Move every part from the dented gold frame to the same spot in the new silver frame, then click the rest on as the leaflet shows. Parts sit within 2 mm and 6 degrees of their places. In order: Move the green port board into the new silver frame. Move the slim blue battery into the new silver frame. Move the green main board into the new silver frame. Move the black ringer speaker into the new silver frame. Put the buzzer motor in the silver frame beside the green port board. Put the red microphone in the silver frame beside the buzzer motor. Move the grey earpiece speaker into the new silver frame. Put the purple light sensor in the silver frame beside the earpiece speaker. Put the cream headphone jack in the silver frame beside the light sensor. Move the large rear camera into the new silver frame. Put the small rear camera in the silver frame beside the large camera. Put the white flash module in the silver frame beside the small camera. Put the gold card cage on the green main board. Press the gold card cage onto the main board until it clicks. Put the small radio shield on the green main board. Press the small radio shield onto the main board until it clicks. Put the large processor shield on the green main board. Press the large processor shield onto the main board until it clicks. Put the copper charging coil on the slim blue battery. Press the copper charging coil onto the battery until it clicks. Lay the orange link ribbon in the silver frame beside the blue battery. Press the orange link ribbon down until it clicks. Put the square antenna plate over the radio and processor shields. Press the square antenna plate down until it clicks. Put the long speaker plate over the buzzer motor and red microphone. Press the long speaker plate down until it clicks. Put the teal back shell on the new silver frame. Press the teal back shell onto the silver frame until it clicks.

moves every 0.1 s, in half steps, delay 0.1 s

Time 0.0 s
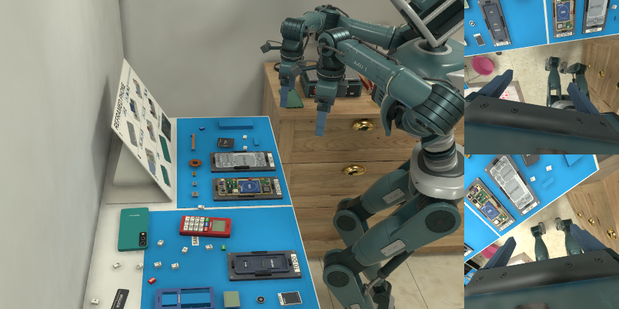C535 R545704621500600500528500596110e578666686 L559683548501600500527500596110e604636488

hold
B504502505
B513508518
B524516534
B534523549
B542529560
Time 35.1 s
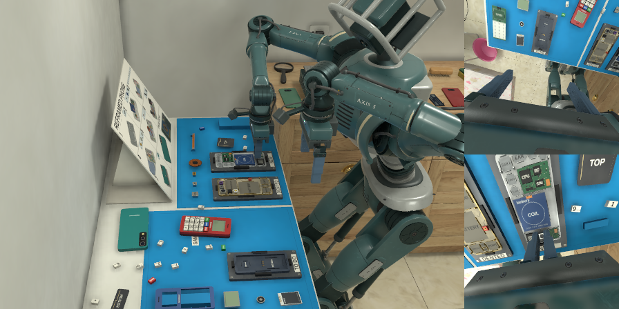C535 R524752611499600500491500600009e526676683 L545683501501600500491500600110e608636462

hold
hold
R500506500
R500512500
R499510502
R499506502
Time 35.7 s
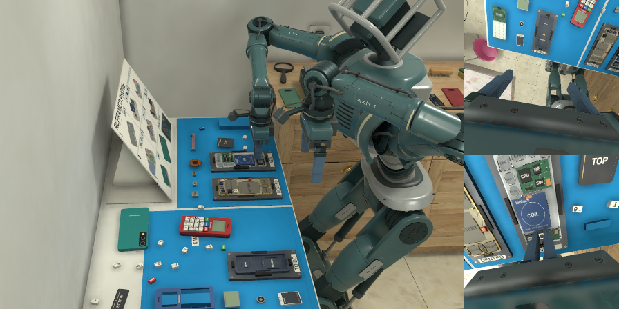C535 R524753611500600500491500600009e526677683 L545683501501600500491500600110e608636462

hold
hold
hold
R500500500500500500504
hold
hold
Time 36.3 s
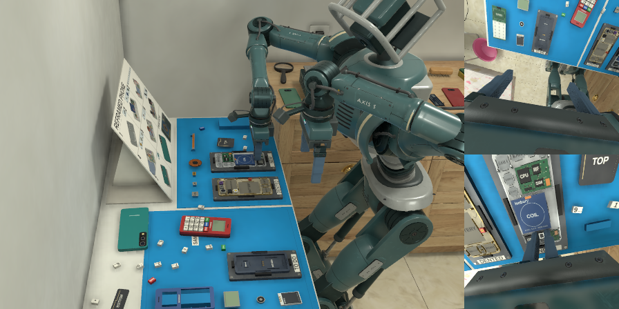C535 R524754611500600500492500600013e526677683 L545683501501600500491500600110e608636462

hold
R500496500
R500486500
R499482493500512500500
R495486479500534500500
R490492463500562500500
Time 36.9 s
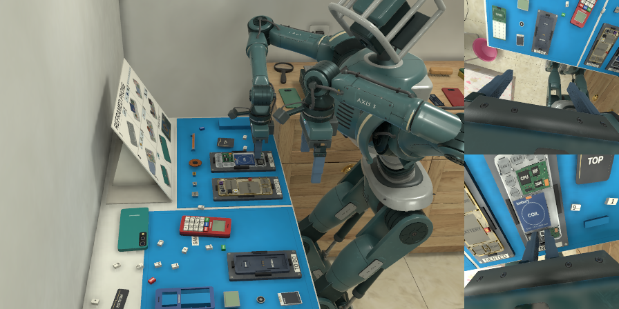C535 R523751610499600500499500600013e526676683 L545683501501600500491500600110e608636462

R488496450500588500500
R485500442500602500500e471506444
R485500438500606500500
R485502438500606500500
R487506439499608502500
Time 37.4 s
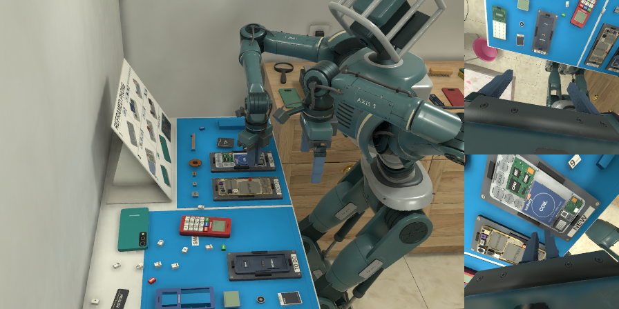C535 R520750595500600501575499566013e519678670 L545683501501600500491500600110e608636461

R488508446499596502500
R490506459499574502500
R493506474500546500500
R497502489500520500500
hold
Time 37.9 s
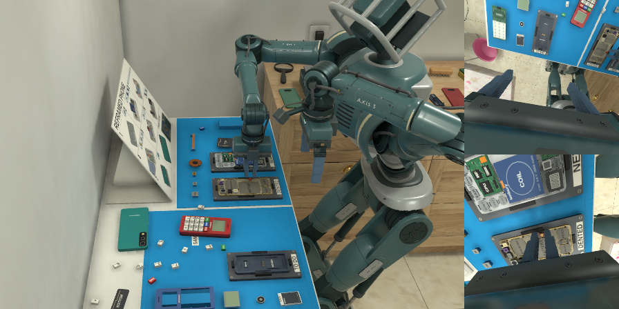C535 R517752584500600501600500504013e515682658 L545683501501600500491500600110e608636461

hold
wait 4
R501500503
hold
hold
hold
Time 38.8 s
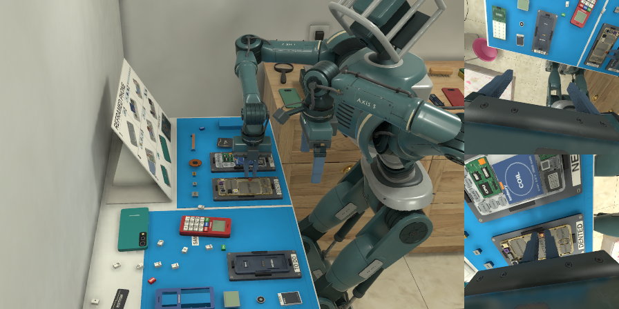C535 R518752584500600501600500503013e515682658 L545683501501600500491500600110e608636461

R500506500
R500512500500498500500
R500514500
R500510500
hold
hold
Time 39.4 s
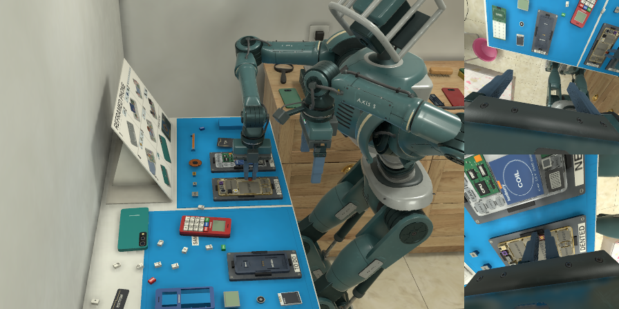C535 R517754584500600501600500504013e515684657 L545683501501600500491500600110e608636461

hold
R500500500500500500497
hold
hold
R500500500500500500497
hold
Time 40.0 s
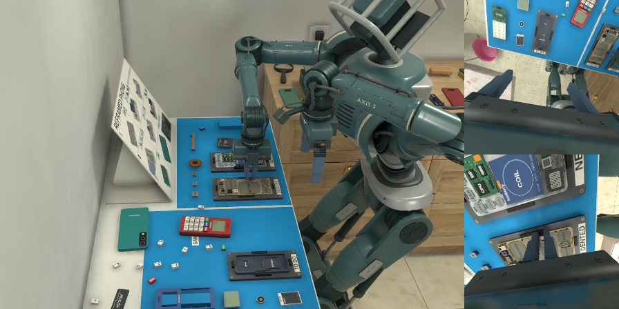C535 R517755584500600501600500504010e515684657 L545683501501600500491500600110e608636461

hold
R500498500
R500492500
R500488500
R500486500
R502486508500512500500
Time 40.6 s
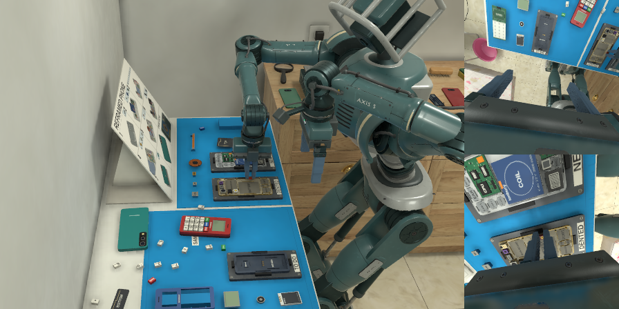C535 R518753584500600501600500504009e515683658 L545683501501600500491500600110e608636461

R508490520500532500500
R515494535498556499500
R521498550500582500500e515496553
R525500559500596500500
R526500561500600500500
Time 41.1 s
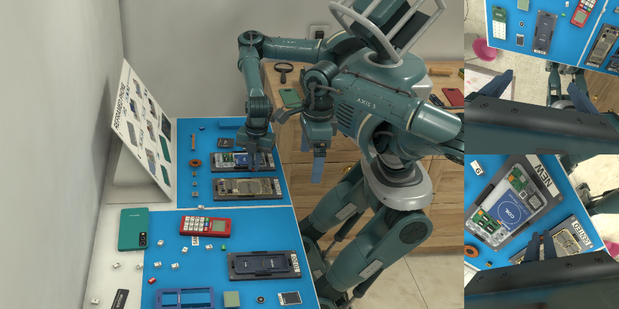C535 R521751593500600500590500456009e517682665 L545682501501600500491500600110e608636461

R528502562500602500500
R525502563500602500500
R523502555500590500500e533504554
R519504542503570499500e523502537
R511504526503544499500e515502526
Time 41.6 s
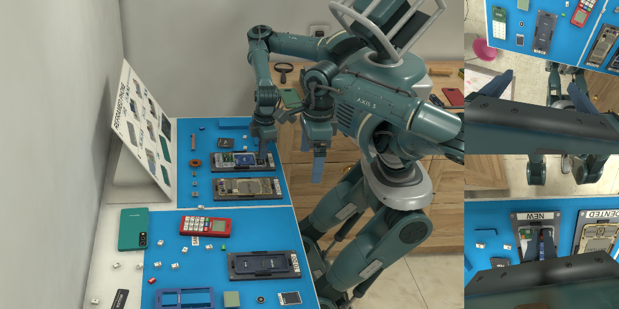C535 R528751609500600499522500402009e526684683 L545682501501600500491500600110e608636461

R503502511500518500500
R501498503500504500500
hold
hold
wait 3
R501508498
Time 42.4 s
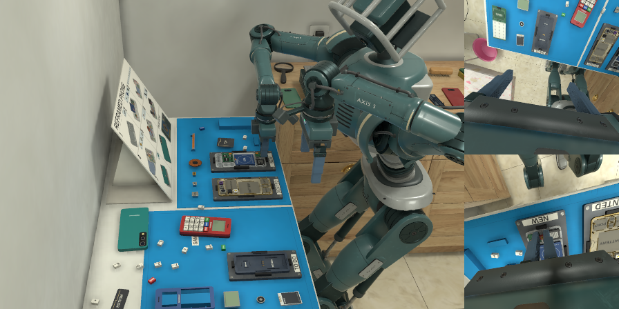C535 R529751611500600500508500400009e528684686 L545683501501600500491500600110e608636461

R502516496
R501514498
R500508500
hold
hold
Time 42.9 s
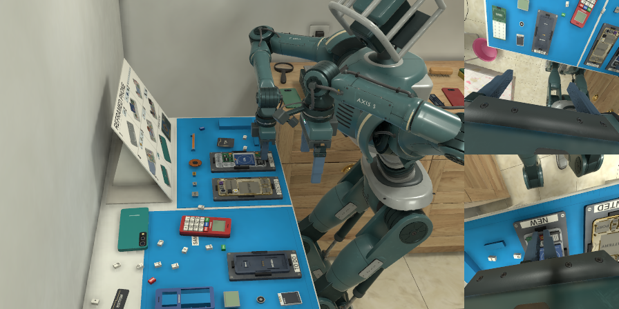C535 R529754611500600500508500400009e528686685 L545683501501600500491500600110e608636461

R500502500498500499504
hold
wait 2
R500498500
R500494500
R493492501
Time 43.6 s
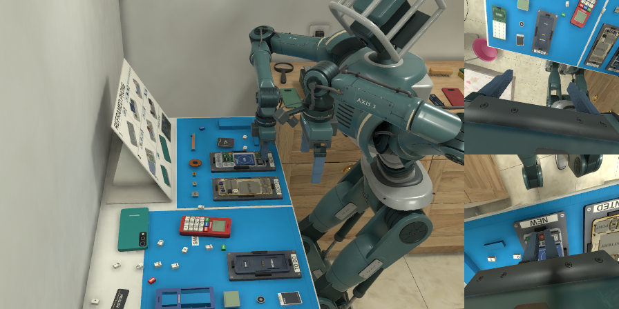C535 R529754611500600499508499400013e528686686 L545683501501600500491500600110e608636461

R483494502
R480496503
hold
hold
hold
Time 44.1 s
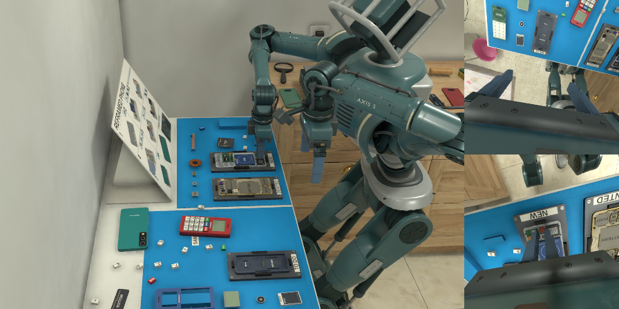C535 R526752611500600499508499400013e528685686 L545683501501600500491500600110e608636461

R500500500500500500487
hold
hold
hold
R500504500
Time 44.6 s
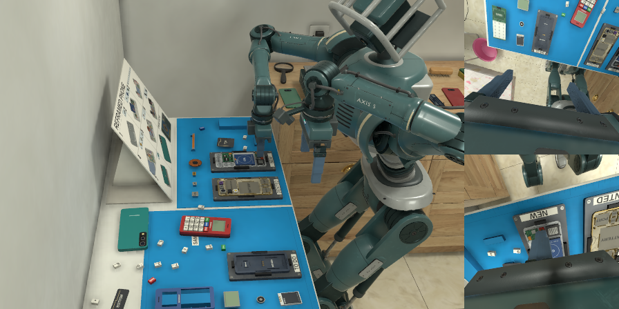C535 R526752611500600499508499400000e528685686 L545683501501600500491500600110e608636461

R500510500
R500516500
R500518500
R500516500
hold
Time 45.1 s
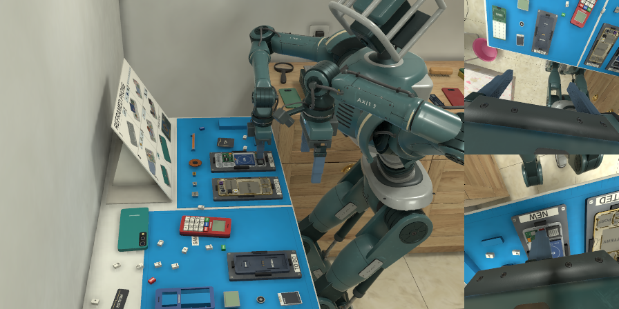C535 R526754611500600499508499400000e528686686 L546682501501600500491500600110e608636461

R500512500
R500506500
R500502500
hold
hold
R500492500
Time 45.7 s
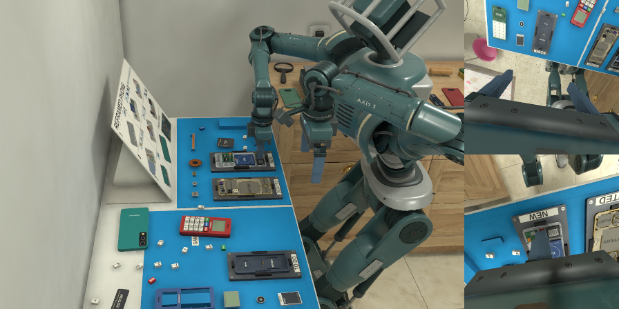C535 R526754611500600499508499400000e528686686 L545683501501600500491500600110e608636461

R497482496500496500500
R485480481500478500500
R470486462500456500514
R451494438500428500500e460488434
R436498421500406500500e455488415
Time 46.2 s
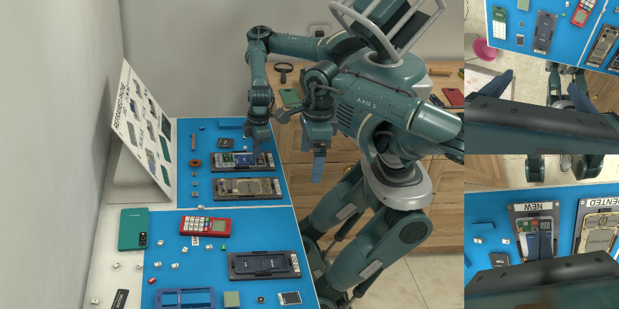C535 R521750605500600500532499405005e525684682 L545682501501600500491500600110e608636461

R431500412500398500500e458494408
R431500412499396502500e466494410
R433504413499396502500
R434508415499400502500
R446508431500418500500
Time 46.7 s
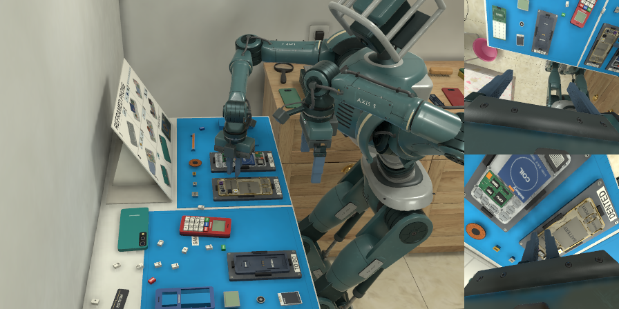C535 R503751582500600501596500471014e515682657 L545682501501600500491500600110e608636461

R461506450500440500500
R480504474497468501500
hold
R499500502499498502500
hold
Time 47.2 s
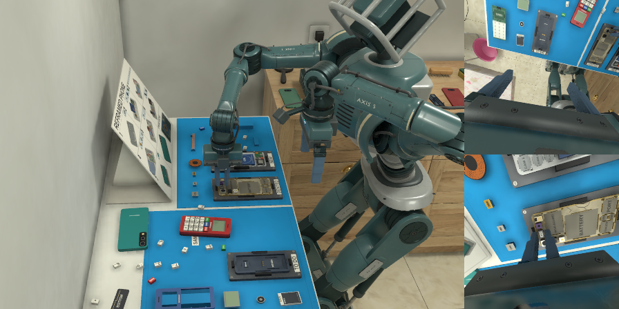C535 R496752572500600500600500508014e514683645 L545683501501600500491500600110e608636461

hold
R499506502
R499512502
R499514502
R500508500
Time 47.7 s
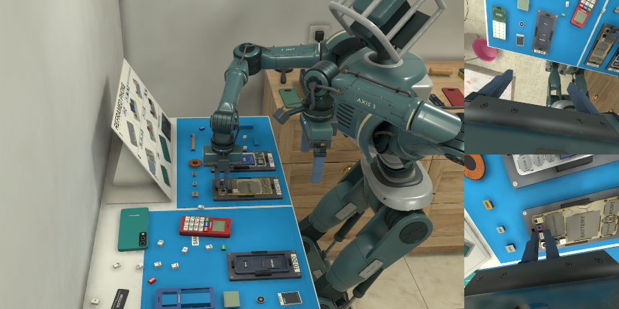C535 R496753573500600500600500508014e514684645 L545683501501600500491500600110e608636461

R500504500
hold
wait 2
R500500500500500500497
hold
hold
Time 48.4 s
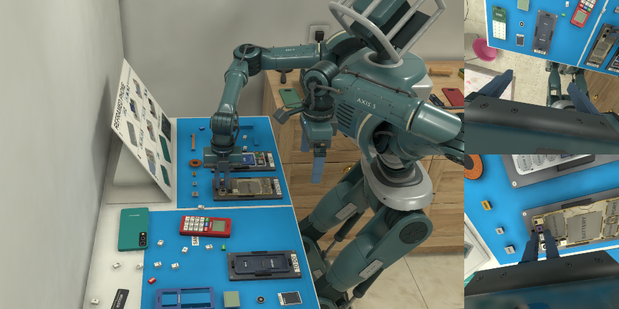C535 R496754573500600500600500508014e514685645 L545683501501600500491500600110e608636461

R500500500500500500497
hold
hold
R500498500
R500494500
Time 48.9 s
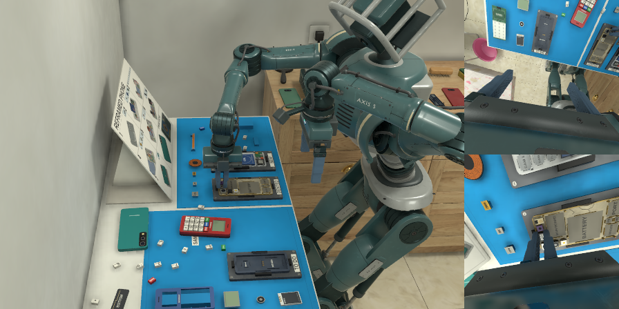C535 R496754573500600500600500508009e514685645 L545683501501600500491500600110e608636461

R500488500
R500486500
R499488511500500500496
R497492532500500500508
R495496561
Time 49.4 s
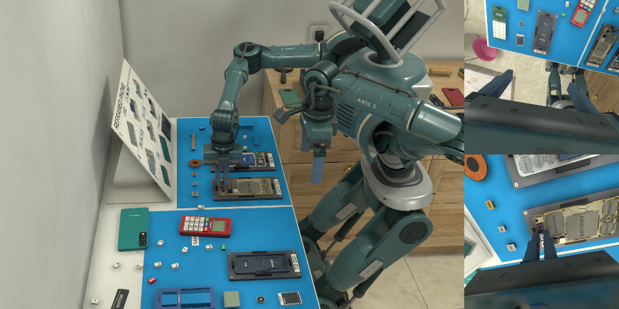C535 R496752574500600500600500508009e514683646 L545683501501600500491500600110e608636461

R492498588
R491500602
R491502606
R493504594
R496504572
